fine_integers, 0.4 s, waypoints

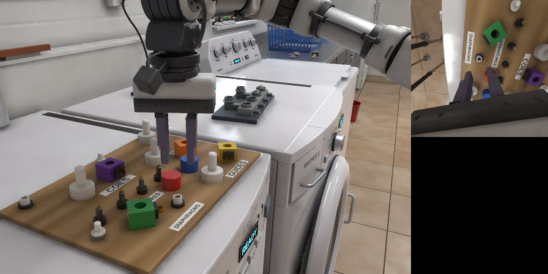R 611 283 92, -1 -1 -100, 92 39 -1, 28. Base. Camera 342 712 317, 43 -83 -36, -89 -46 0
61139,28279,9195,-17365,-26168,143,2769,0,0,0

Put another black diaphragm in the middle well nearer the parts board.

60991,29339,7790,-17355,-26149,55,2769,-4,-6,0
